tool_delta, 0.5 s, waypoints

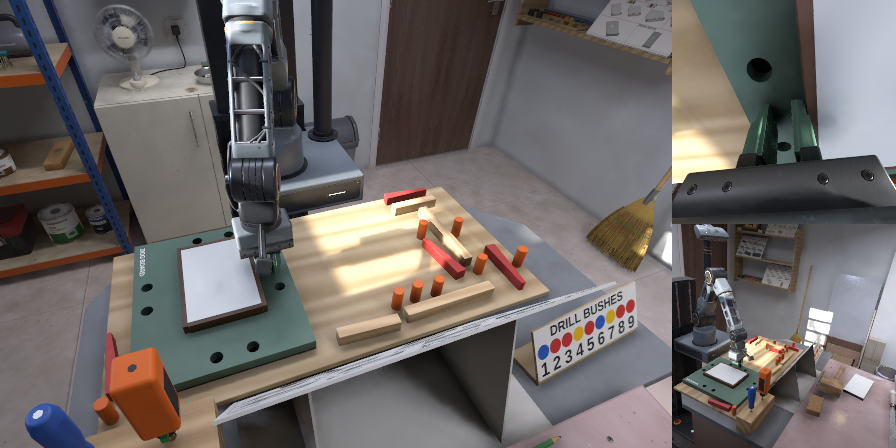R -122 520 517, 0 100 0, -94 0 -35, 18. Base. Camera 1420, 1 63 78, 100 -1 0

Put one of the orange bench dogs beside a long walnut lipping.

R499433444500500500512 B500500500
